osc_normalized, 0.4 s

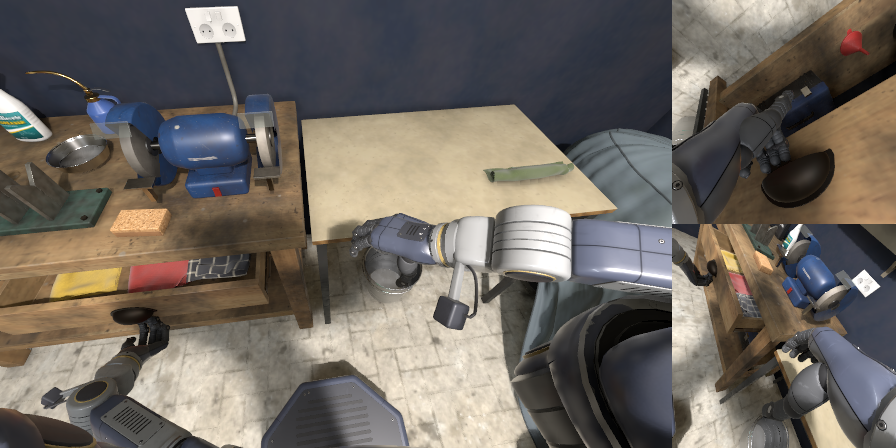R 315 -116 981, 12 12 -99, 69 71 17, 80, tips 15 0 125, 21 94 125, 4 94 126, -12 94 122, -28 96 107. L 392 436 723, 100 9 0, 0 0 100, 0, tips 64 -96 80, 20 -33 103, 6 -35 100, -8 -31 95, -22 -29 72. Base. Head -8 53. Camera 103 -12 1402, 59 -8 -80, -14 -99 0

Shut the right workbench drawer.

[0.000, 0.000, 0.000, 0.000, 0.000, 0.000, -0.66, 0.000, 0.000, 0.000, 0.000, 0.000, 0.000, 0.000, 0.000, 0.000, 0.000, 0.000, 0.000, 0.000, 0.000, 0.000, 0.214, 0.006, -0.001, 0.000, 0.000, 0.000, 1.00, 0.000, 0.000, 0.000, 0.000, 0.000, 0.000, -0.002, -0.016, 0.009, 0.000, 0.000, 0.000, 0.000, 0.000, 0.000, 0.000, 0.000, 0.000, 0.000, 0.000]
